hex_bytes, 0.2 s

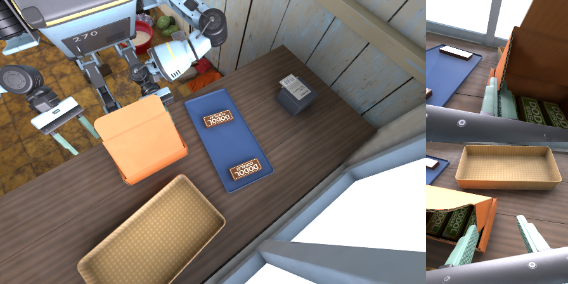R -336 587 245, 54 66 -52, -57 -17 -80, 62. L -109 662 359, 53 17 -83, -84 -1 -54, 2. Base. Camera 764, 6 91 40, 100 -7 0

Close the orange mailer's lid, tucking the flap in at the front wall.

90B8707738C371C6A364C800800800800800800F77800800800
